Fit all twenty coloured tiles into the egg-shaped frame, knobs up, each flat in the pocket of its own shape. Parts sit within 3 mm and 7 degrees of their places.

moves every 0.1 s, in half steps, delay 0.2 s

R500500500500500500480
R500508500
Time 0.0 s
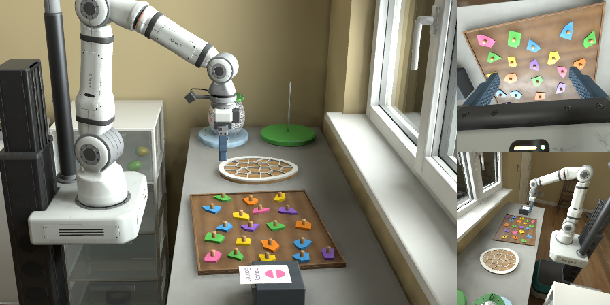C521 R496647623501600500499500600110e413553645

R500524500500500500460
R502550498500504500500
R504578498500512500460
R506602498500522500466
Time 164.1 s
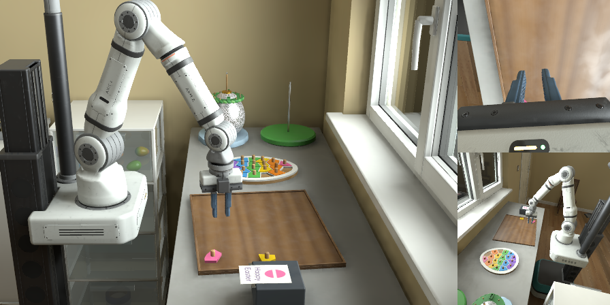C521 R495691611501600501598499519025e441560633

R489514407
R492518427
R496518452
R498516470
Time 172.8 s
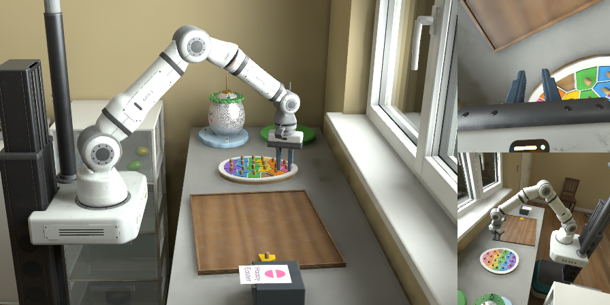C521 R547691696501600500404501527025e472581671

R480498372498550500500
R480498374498548500500
R480500374500548500500
R478500374500548500500
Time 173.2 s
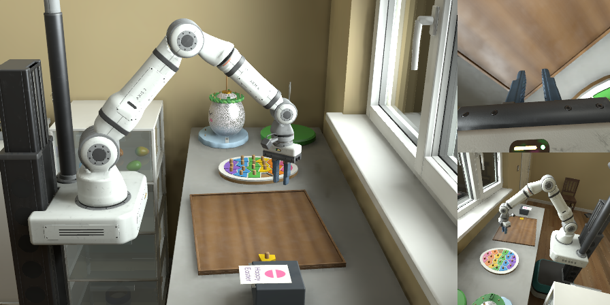C521 R542691669501600500420501560025e469575658

R480498374500548500500
R480500374498548502500
R480500372498548502500
R480500374498550500500
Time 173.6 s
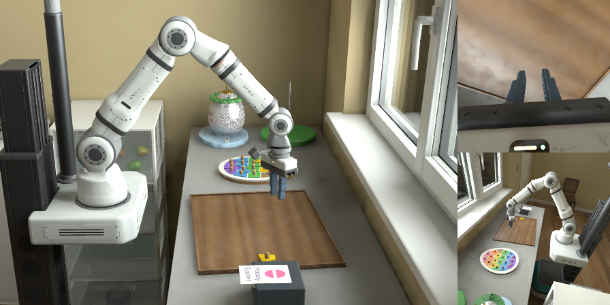C521 R537691643501600500445500584025e466572646

R480498374500550500500
R480500374500548500500
R480502374500548500500
R481506378498546500500
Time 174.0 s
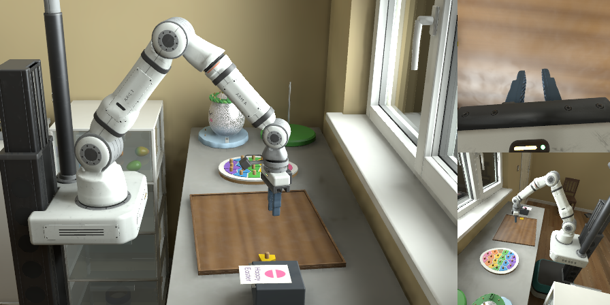C521 R532691616501600500478500598025e464572634

R483508386498544500500
R485514405498536500500
R488516425498526500500
R492518451500516500500
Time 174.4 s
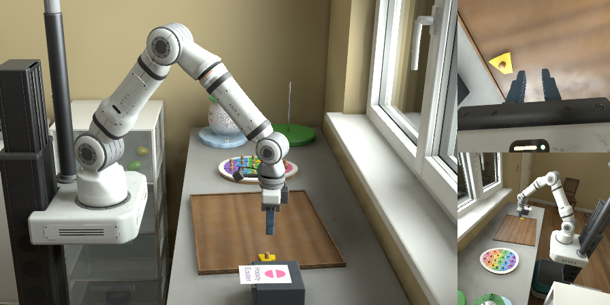C521 R528692591501600500512500599025e463574622

R496516472500508500500
R497510488
hold
R500498500
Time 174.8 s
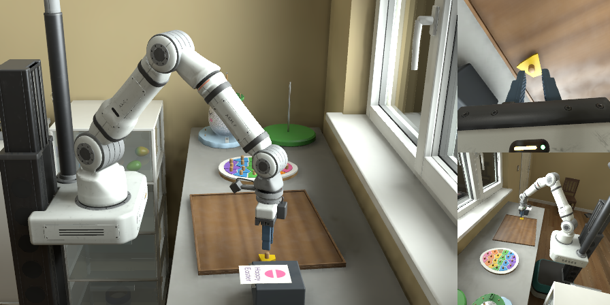C521 R525695579501600500525500597025e464577615

hold
hold
hold
R500508500
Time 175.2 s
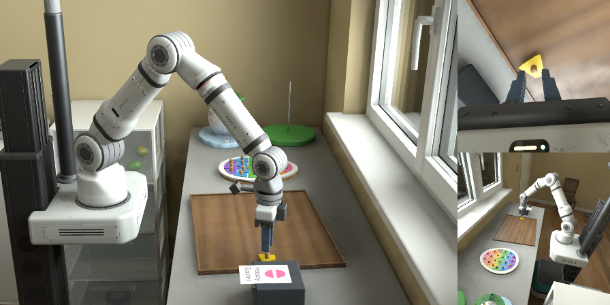C521 R525696579501600500525500597025e464577615

R500518500
R500526500
R500526500500502500500
R500522500
R500514500
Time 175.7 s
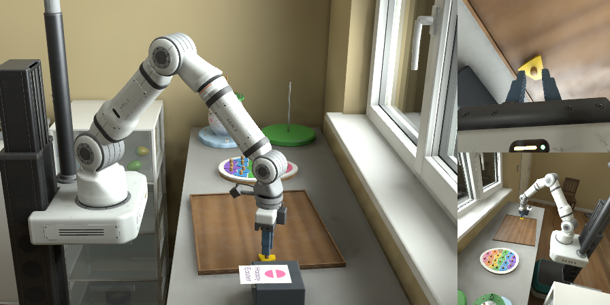C521 R525699579501600500525500597025e465579614

R498506500
hold
R500500500
R502500500500500500475
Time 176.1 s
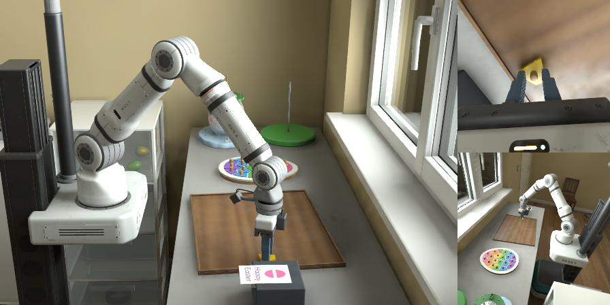C521 R525702579500600500526500597025e467580613

hold
hold
hold
hold
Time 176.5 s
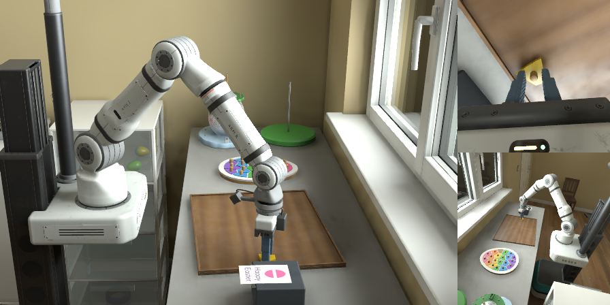C521 R526702579500600500526500597023e467580613

hold
hold
hold
R500482502
R499464508500498500500
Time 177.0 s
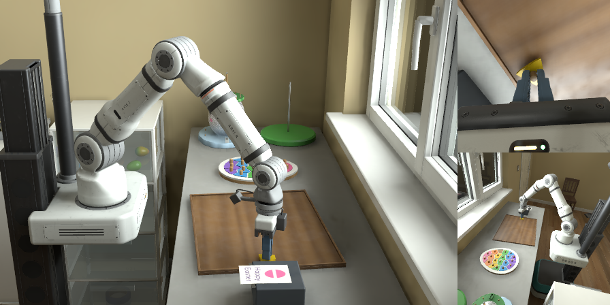C521 R526702579500600500526500597010e467580613

R499448534500490500500
R501446566500480500500
R504454597500470500500
R505468617500462500500
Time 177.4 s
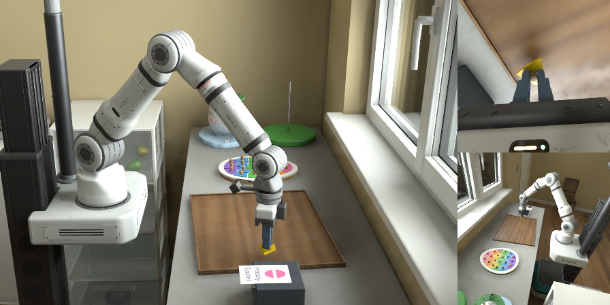C521 R526695583501600500522500598010e464577616

R506484625500456500500
R504492629500454500500
R504498629502456502500
R504498629502456502500
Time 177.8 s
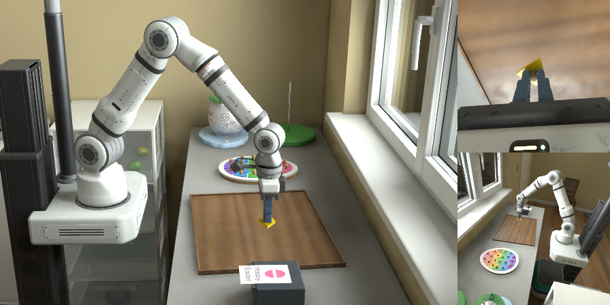C521 R527689608501600499493501600010e460570629

R506500629502456500500
R504500629500456500500
R506500627500456500500
R506500627502456500500
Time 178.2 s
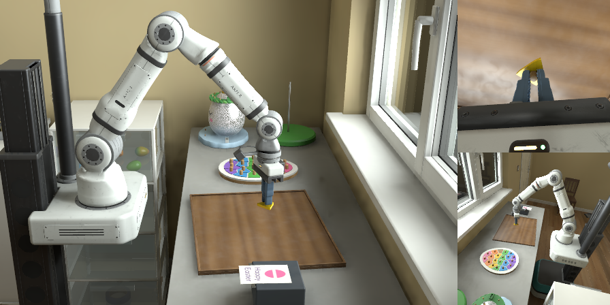C521 R529689635500600499462501593010e460568641

R506500627502456500500
R504500629502456500500
R504500629502456500500
R506500627502456500500
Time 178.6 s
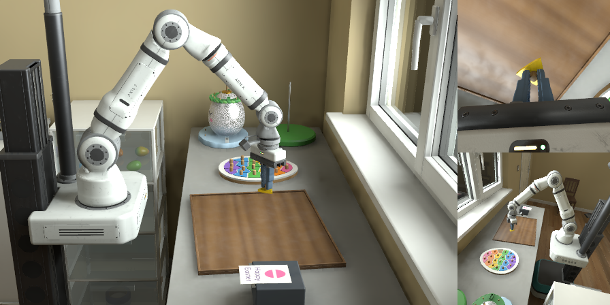C521 R530689662500600499435501576011e461569653

R506500627502456500500
R506502627502456500500
R504506623500456500500
R505510615500460498500
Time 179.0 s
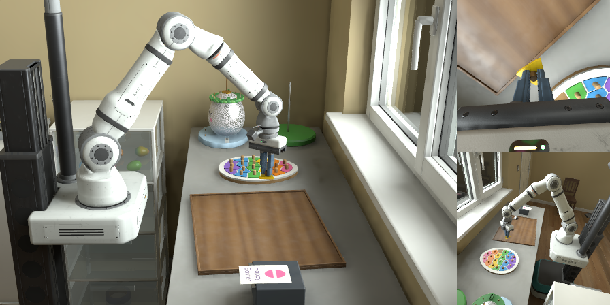C521 R532689689500600499414500551011e463572665

R504514597502468500500
R504516575502476500500
R502518548502484500500
R500516530
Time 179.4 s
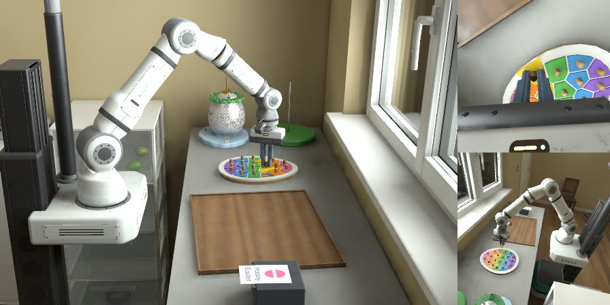C521 R533691711500600499404500527011e465577677

R501508514500498500500
hold
hold
R498500498
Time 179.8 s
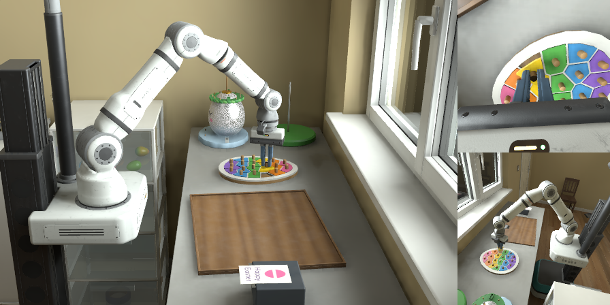C521 R534694717500600500402500522011e467581681

hold
R500508500
R500518500
R500526500
R500524500
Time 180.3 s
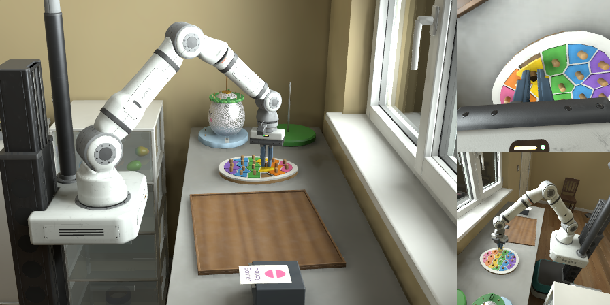C521 R534695717500600500402500522011e467581681

R500520500
R500514500
R500512500
R500510500
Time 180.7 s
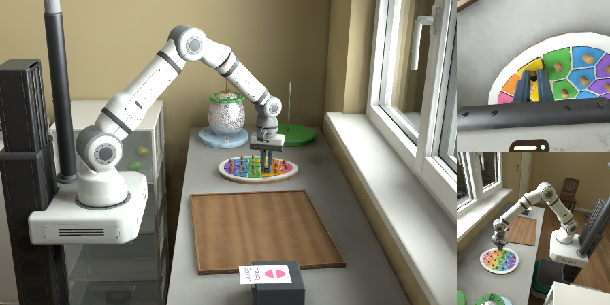C521 R534700717500600500402500522011e469583682

hold
hold
R500500500500500500514
hold
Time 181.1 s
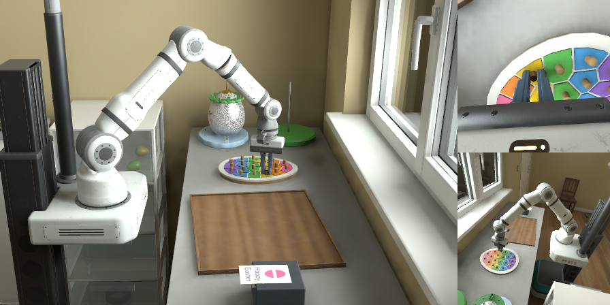C521 R534701717500600500402500522011e470584683

hold
hold
hold
hold
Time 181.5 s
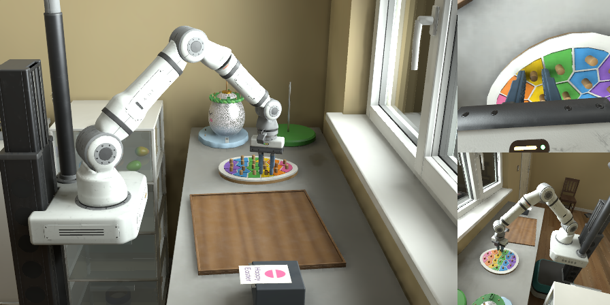C521 R534702717500600500402500522025e470584683

R500484500
R498464500
R496432498500504498500
R492408497500512500514
R478390494500520500500
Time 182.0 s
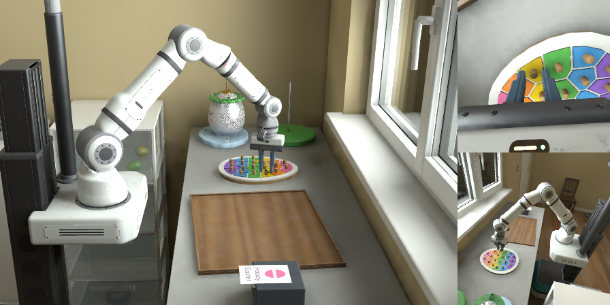C521 R534698717500600500402500522025e469583682

R459388489500526500527
R429402478500528500500
R406422473500528502523
R388454467500528502500
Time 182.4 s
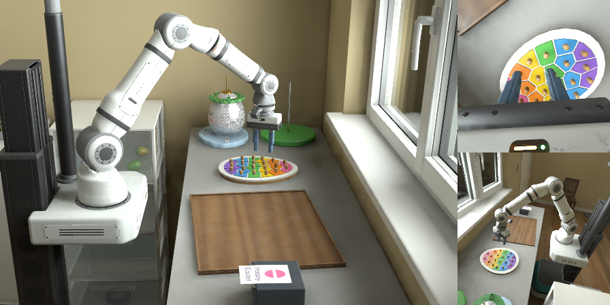C521 R529677715501600500406501534044e458572677

R380478465500528502520
R380492465500526502500
R388498467500524502520
R406500473500520500500
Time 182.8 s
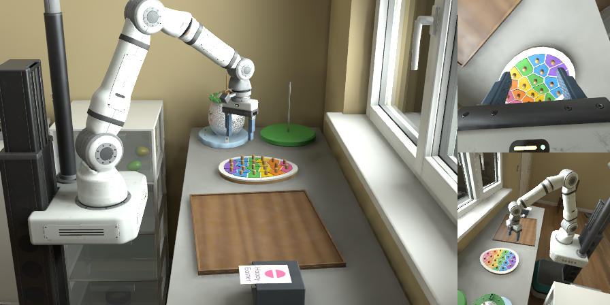C521 R507666709501600500415500553076e439560667

R425500478498516500520
R447500484498510502500
R467502489500506502500
R484502495
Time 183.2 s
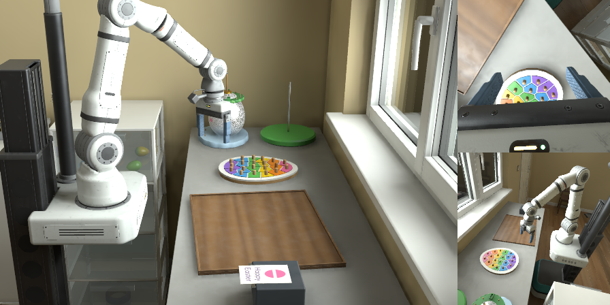C521 R487666704501600500424501565105e424555660

hold
hold
hold
hold
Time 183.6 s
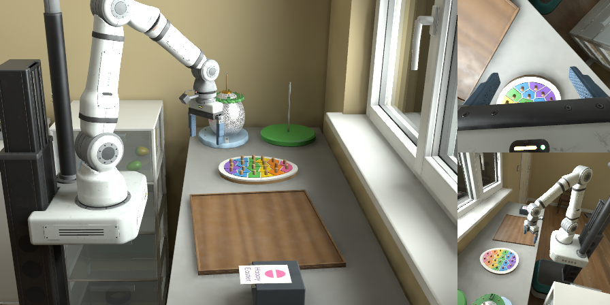C521 R482666702500600500426500567110e420554658

hold
hold
hold
hold
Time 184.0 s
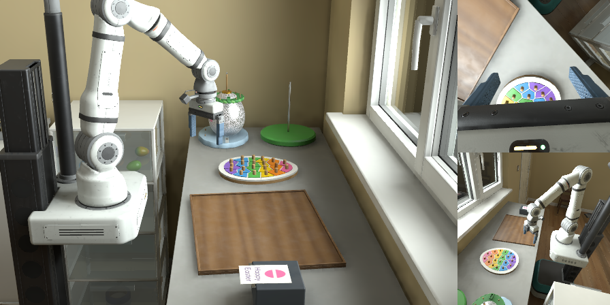C521 R482666703500600500425500567110e421554658

hold
hold
hold
hold
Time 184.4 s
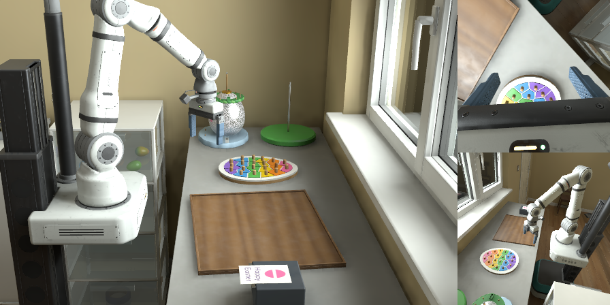C521 R482666703500600500425500567110e421554658

done
